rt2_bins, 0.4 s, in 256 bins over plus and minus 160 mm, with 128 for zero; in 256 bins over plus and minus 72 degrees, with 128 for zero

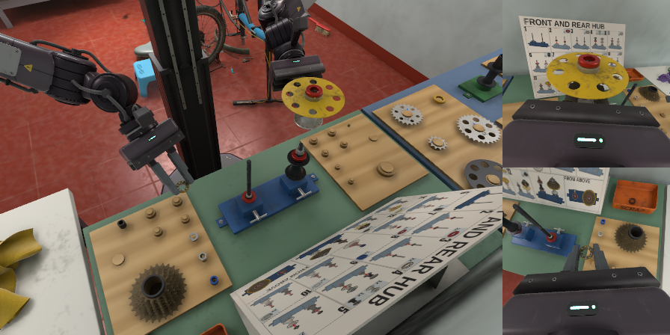R 385 -174 157, 66 22 -72, 31 -95 0, 26. L 398 120 241, 94 -25 -21, -26 -97 0, 24. Base. Camera 746 -216 653, -53 30 -80, 49 87 0

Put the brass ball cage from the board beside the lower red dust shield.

0 142 175 174 128 128 128 252 128 128 128 128 128 128 255 128 128 128
